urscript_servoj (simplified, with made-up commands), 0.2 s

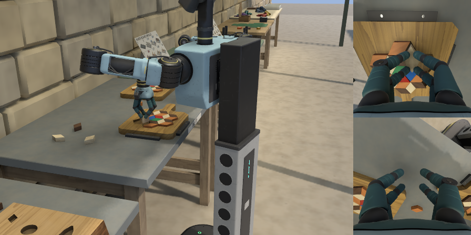R joints 67 87 -67 116 -91 91 76, 393 -389 115, 0 0 -100, -67 74 1, 31, tips 18 -24 131, 19 23 131, -19 24 131, -19 -24 131. L joints 101 32 -108 128 -89 75 109, 322 64 78, 0 0 -100, 96 26 0, 5, tips 19 10 130, 19 -12 130, -19 -12 130, -19 11 130. Torso joints 709. Base. Camera -699 1342 672, 52 -78 -35, -84 -55 -1
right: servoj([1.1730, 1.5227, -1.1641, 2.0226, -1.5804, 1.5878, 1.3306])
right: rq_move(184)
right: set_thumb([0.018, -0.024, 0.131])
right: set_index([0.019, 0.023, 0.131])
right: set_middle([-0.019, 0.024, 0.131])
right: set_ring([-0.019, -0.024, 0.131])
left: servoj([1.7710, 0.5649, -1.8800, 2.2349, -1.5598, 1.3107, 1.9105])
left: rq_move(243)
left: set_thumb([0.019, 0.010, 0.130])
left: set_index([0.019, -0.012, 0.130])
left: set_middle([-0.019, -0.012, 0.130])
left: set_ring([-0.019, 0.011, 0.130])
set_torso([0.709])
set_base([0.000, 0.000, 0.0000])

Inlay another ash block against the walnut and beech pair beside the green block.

right: set_index([0.019, 0.024, 0.131])
right: set_ring([-0.019, -0.023, 0.131])
left: servoj([1.7610, 0.5654, -1.8905, 2.2321, -1.5748, 1.3043, 1.8746])
left: rq_move(255)
left: set_thumb([0.018, 0.003, 0.127])
left: set_index([0.019, -0.002, 0.126])
left: set_middle([-0.019, -0.002, 0.126])
left: set_ring([-0.019, 0.001, 0.126])
